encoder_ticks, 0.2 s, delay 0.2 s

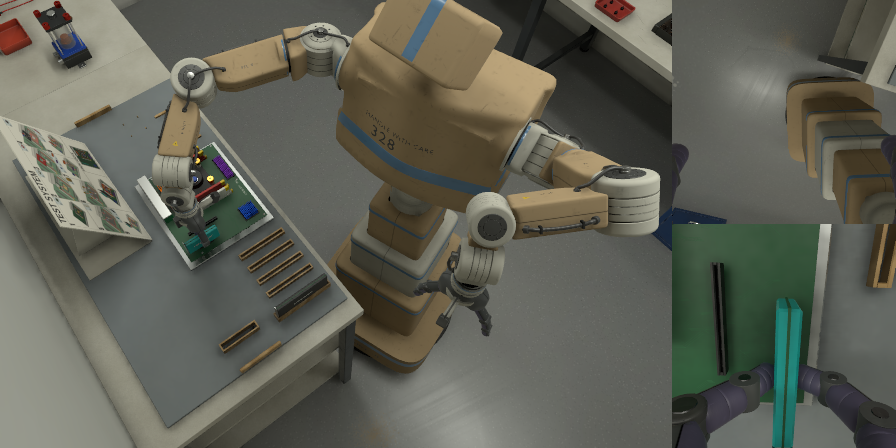R joints 92 44 -114 74 -66 7 52, 441 -398 81, 2 2 -100, 34 94 3, 7, tips 0 -12 145, 0 12 146. L joints 144 28 -124 105 -73 42 -111, 369 255 360, 0 0 -100, 0 -100 0, 126, tips 0 75 146, 0 -74 147. Torso joints 553. Base. Camera 786 264 1388, -39 -26 -88, -55 84 0
3091,2543,752,2892,1295,2131,2637,7,0,-12,145,0,12,146,3682,2362,634,3240,1215,2530,787,126,0,75,146,0,-74,147,553,0,0,2048

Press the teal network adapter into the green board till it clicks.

3081,2543,752,2889,1303,2128,2635,0,0,24,119,0,-39,100,3681,2362,633,3238,1215,2530,786,126,0,75,146,0,-74,147,553,0,0,2048
